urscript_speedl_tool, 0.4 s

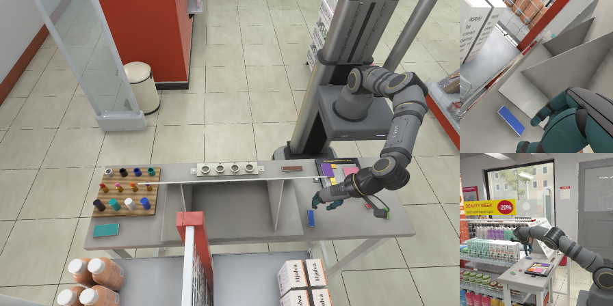R 276 718 331, 0 100 1, -100 0 9, 15, tips 13 20 104, 13 59 105, 5 37 62. Base. Camera 1631, 1 81 59, 100 -1 0

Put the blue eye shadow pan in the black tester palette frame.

speedl(in_tool([0.022, 0.030, 0.042, 0.00, 0.00, 0.02]), a=5)
rq_move(205)
set_thumb([0.000, 0.000, 0.000])
set_index([0.000, 0.000, 0.000])
set_middle([0.000, 0.000, 0.000])
set_base([0.000, 0.000, 0.000])
